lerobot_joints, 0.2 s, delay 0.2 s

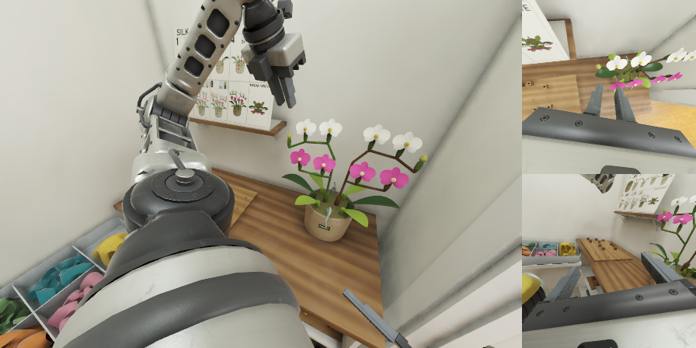R joints 31 31 -76 121 115 -24 79, 201 125 179, -24 97 2, 89 21 42, 110. L joints 77 96 -21 118 97 -115 42, 291 450 443, 48 18 -86, 35 -94 0, 22. Torso joints 481. Base. Head 67 34. Camera 74 82 523, 32 77 -56, 92 -39 0
{"right_j1.pos": 30.9, "right_j2.pos": 31.0, "right_j3.pos": -76.4, "right_j4.pos": 120.9, "right_j5.pos": 114.9, "right_j6.pos": -24.1, "right_j7.pos": 79.4, "right_grip.pos": 100, "left_j1.pos": 76.7, "left_j2.pos": 96.2, "left_j3.pos": -21.4, "left_j4.pos": 118.3, "left_j5.pos": 96.6, "left_j6.pos": -115.4, "left_j7.pos": 41.5, "left_grip.pos": 20, "t1.pos": 481.2, "forward.pos": 0.0, "left.pos": 0.0, "turn_left.pos": 0.0, "pan.pos": 67.0, "tilt.pos": 33.8}

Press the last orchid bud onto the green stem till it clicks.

{"right_j1.pos": 31.3, "right_j2.pos": 31.1, "right_j3.pos": -76.6, "right_j4.pos": 121.3, "right_j5.pos": 114.7, "right_j6.pos": -23.7, "right_j7.pos": 80.0, "right_grip.pos": 100, "left_j1.pos": 42.8, "left_j2.pos": 97.5, "left_j3.pos": 7.0, "left_j4.pos": 114.2, "left_j5.pos": 95.4, "left_j6.pos": -109.9, "left_j7.pos": 40.7, "left_grip.pos": 20, "t1.pos": 479.0, "forward.pos": 0.0, "left.pos": 0.0, "turn_left.pos": 0.0, "pan.pos": 67.0, "tilt.pos": 33.8}
